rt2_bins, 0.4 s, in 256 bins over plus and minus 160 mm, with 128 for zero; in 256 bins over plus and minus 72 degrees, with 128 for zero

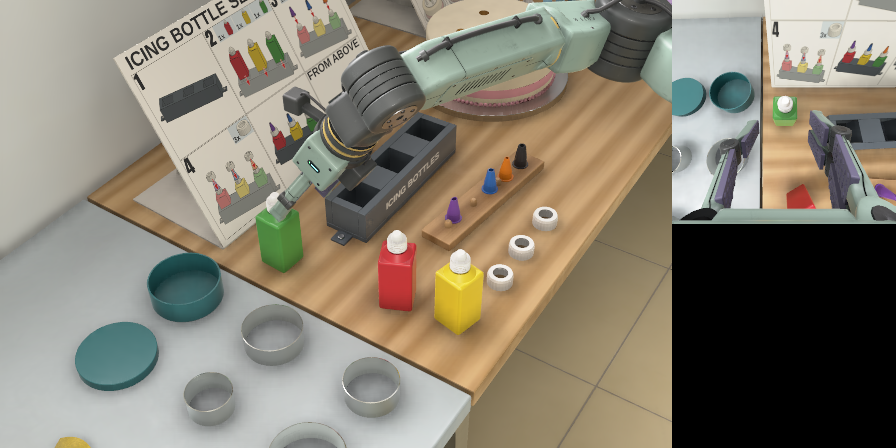R 771 402 146, 54 9 -84, 17 -98 0, 63. Base. Camera 61 917 869, 58 -47 -66, -66 -75 -5

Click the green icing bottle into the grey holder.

0 154 132 90 128 128 128 121 128 128 128
